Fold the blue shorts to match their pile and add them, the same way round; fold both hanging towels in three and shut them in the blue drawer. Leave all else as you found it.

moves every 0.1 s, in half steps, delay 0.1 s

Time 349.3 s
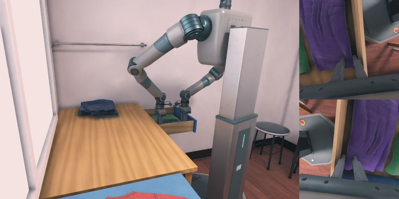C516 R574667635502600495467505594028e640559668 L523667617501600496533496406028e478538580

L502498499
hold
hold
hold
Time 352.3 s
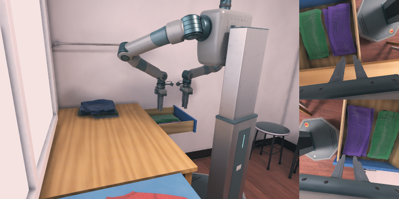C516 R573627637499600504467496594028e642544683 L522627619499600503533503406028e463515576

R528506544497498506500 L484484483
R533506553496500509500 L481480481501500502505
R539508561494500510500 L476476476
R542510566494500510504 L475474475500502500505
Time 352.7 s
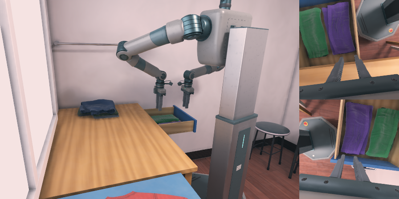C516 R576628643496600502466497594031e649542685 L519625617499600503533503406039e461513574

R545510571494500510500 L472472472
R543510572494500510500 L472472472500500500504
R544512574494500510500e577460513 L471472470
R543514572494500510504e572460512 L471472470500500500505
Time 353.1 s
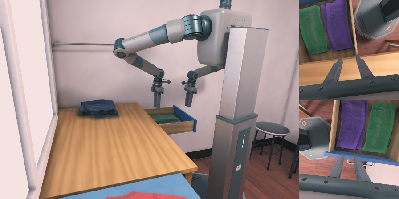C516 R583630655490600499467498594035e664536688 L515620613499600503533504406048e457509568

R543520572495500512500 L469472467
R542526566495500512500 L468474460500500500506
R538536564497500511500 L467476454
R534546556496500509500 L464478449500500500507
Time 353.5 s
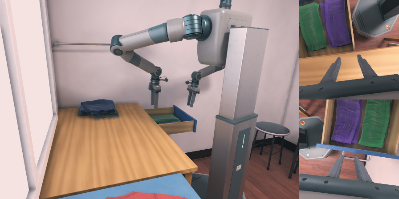C516 R590633667484599495467500594039e676531689 L509616608499600504533504406059e453505560

R533556553496500509500 L461480444e481472438
R530564548496500509500 L462480441500500500505e481470435
R528568544498500510500 L463480443e484474431
R521570536498500510500 L464482444500500500503e488482425
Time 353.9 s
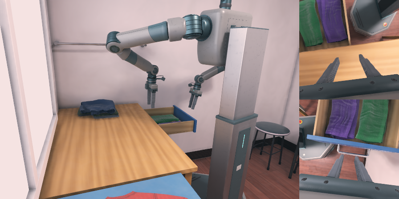C516 R596642676479598492466501594039e681530687 L503613600499600504533504406071e450500550

R516574526500500509500 L467486447e491488428
R506578515499500507500 L470488452
R501578506499500507500 L476492459
R498572501498500505500 L479492464500500500503e500498448
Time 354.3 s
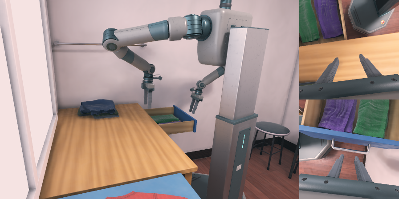C516 R599654681474596491466500594039e681534685 L497610591499600504533504406074e448497537

R498564501498502505500 L484494470
R499552498 L486494473
R499534498 L492496481
R499516498501500502500
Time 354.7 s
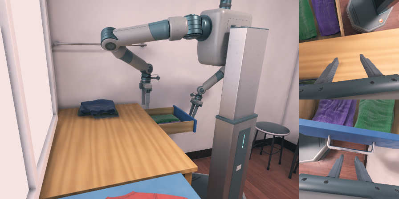C516 R598665681472595490467500594039e677541682 L494609586499600504533504406077e447497529

hold
hold
hold
R502498499
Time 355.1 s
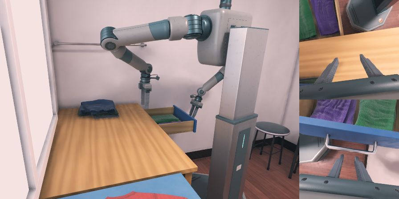C516 R598668681471595490467500594039e676542681 L493609585499600504533504406077e447496527

R499498498
R493498495
R485498492
R481498490
R479498491
R477498490
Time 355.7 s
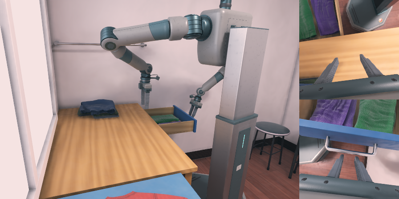C516 R596668681471595490467500594039e675543681 L493609585499600504533504406077e447496527

R474498489499500503500
R471498488
R458498484
R442496476e459512499
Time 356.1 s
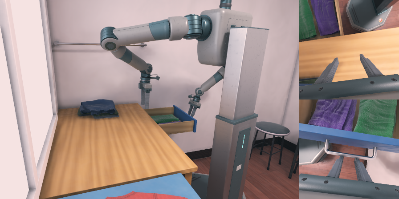C516 R594668680471595490467500594039e673544681 L493609585499600504533504406077e447496527

R431496473498500505500
R423496470
R421496470498500505500
R418496469498500505500
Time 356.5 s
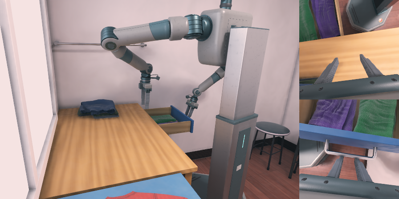C516 R586669677470595489467500594039e667545681 L493609585499600504533504406077e447496527

R418494469
R417494467498500505500
R417494467498500505500 L499500498
R417494467
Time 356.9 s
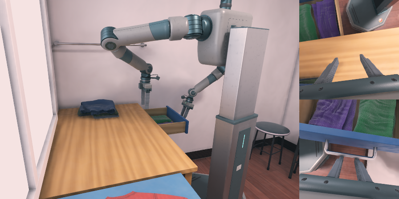C516 R575669673469595489467500594039e659549679 L493609585499600504533504406077e447496527

R417494467499500507500
R417494467498500508500
R417494467
R419494466e437510484
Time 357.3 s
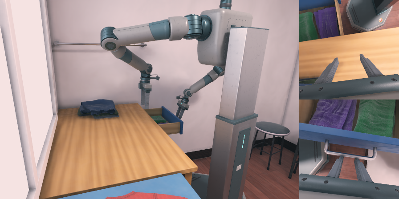C516 R563669669468594489467500594039e651552677 L493609585499600504533504406077e447496527

R419492466498500505500
R419492466498500505500
R419492466
R419492466498500508500
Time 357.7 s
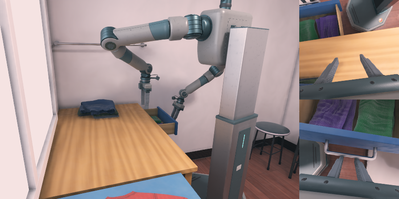C516 R552669665467594488467500594039e641553674 L493609585499600504533504406077e447496527

R419492466
R419492466
R419492466498500505500
R419492466498500505500
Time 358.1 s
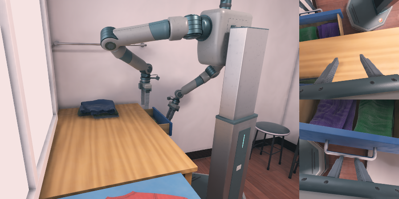C516 R540669661465593488467500594039e632555670 L493609585499600504533504406077e447496527

R419492466498500508500
R419490466
R422490469e435500467
R427490469498500505500e435498467
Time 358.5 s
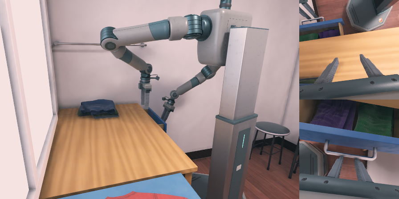C516 R530669658464592487467500594039e622557665 L493609585499600504533504406077e447496527

R433490472
R441490475498500505500
R449490477
R457490480499500507500
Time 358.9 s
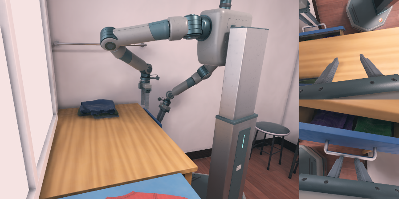C516 R519669654463592487466500594039e613557660 L493609585499600504533504406077e447496527

R464490483
R469490485
R475490486
hold
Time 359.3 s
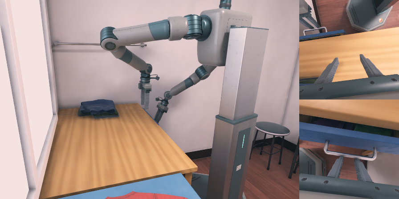C516 R515669653462591486467500594039e609557658 L493609585499600504533504406077e447496527

hold
hold
hold
R485490490
R483490489
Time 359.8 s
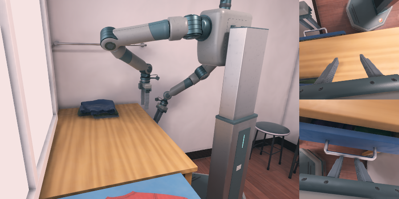C516 R514669652462591486467500594039e608557657 L493609585499600504533504406077e447496527

R477490487
R477490487
R475490486
R475490486
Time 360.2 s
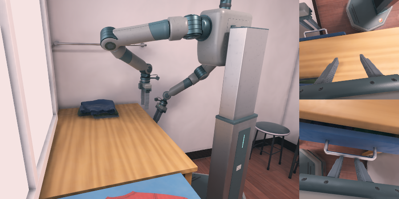C516 R513669652462591486467500594039e607557656 L493609585499600504533504406077e447496527

R475490486
R477490487
R477490487
R476490485
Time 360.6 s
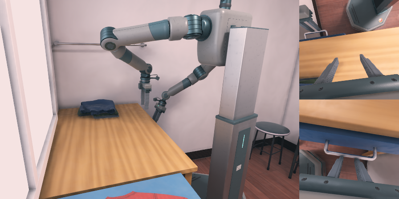C516 R510669651462591486467500594039e604557654 L493609585499600504533504406077e447496527

R476490485
R477490487
R480490488
R480490488
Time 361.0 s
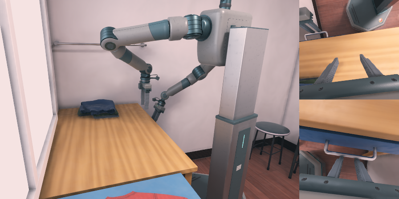C516 R508669650462591486467500594039e602557652 L493609585499600504533504406077e447496527

R480490488
R480490488
R480490488
R480490488
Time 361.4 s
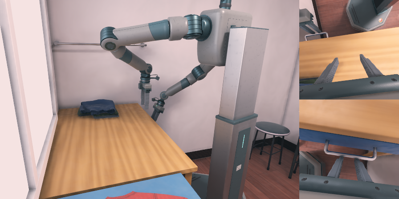C516 R507669650462591486467500594039e601557651 L493609585499600504533504406077e447496527

R480490488
R480490488
R480490488
R480490488
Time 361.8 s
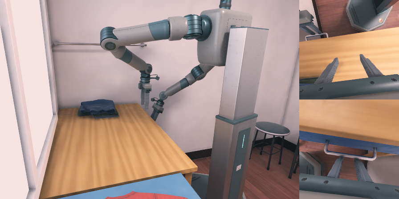C516 R505669649462591486467500594039e599556649 L493609585499600504533504406077e447496527

R480490488
R477490487
R475490486
R502498499500500500500
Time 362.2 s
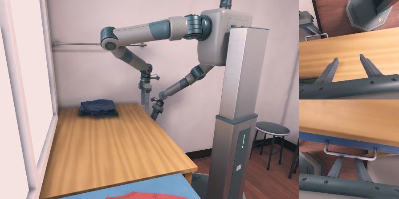C516 R505669649462592487467500594039e598556648 L493609585499600504533504406077e447496527

hold
hold
hold
hold
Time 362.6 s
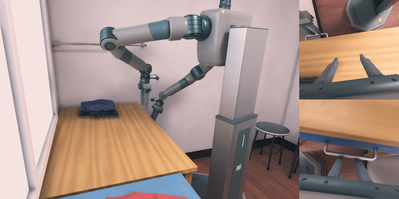C516 R505670649463592487467500594039e598556649 L492609584499600504533504406077e447496527

hold
R516488501501500502503
R533482507499500503509
R555472514
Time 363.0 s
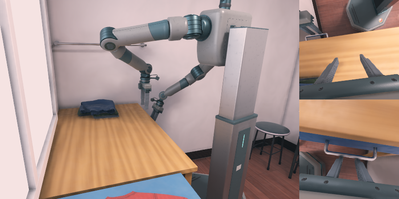C516 R506669649462592487467500594048e599556649 L493609584499600504533504406077e447496527

R567468516498500501509
R575458517
R576452516500500500511
R578444515e586476572
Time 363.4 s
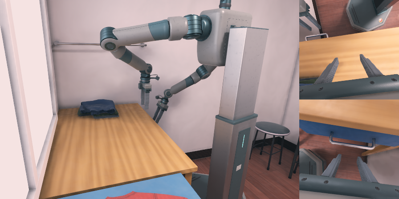C516 R516664652462591487467500594068e612556661 L493609585499600504533504406077e447496527

R579438512499500498510
R579434512499500498500
R578432511499500498511
R576432512501500497500
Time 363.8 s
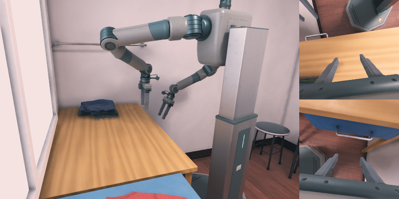C516 R529654655462592487467499594089e627552672 L493609585499600504533504406077e447496527

R574432511501500497509
R568436509
R564442509499498498505
R556450507
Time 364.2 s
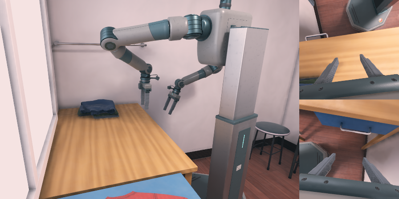C516 R541643656463592488467499595103e641547680 L493609585499600504533504406077e447496527

R548458506499500498500
R533472503499500498500
hold
hold
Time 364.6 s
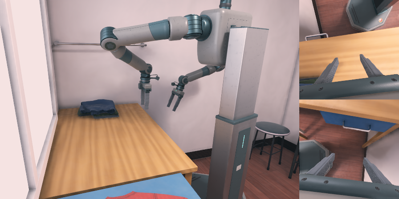C516 R548636657464592488467500594103e649543684 L493609585499600504533504406077e447496527

hold
R502498499
hold
hold
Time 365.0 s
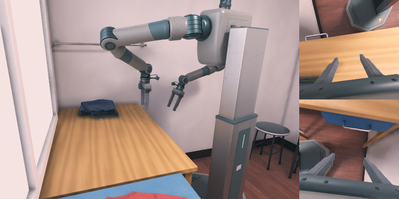C516 R548636657464593487467500594103e649542684 L493609585499600504533504406077e447496527

hold
R503498501
hold
hold
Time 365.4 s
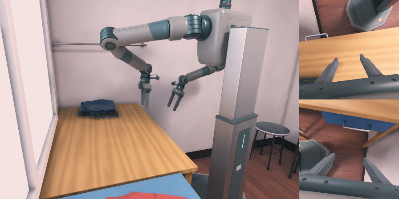C516 R548636657464592487467500594103e649542684 L493609585499600504533504406077e447496527

done
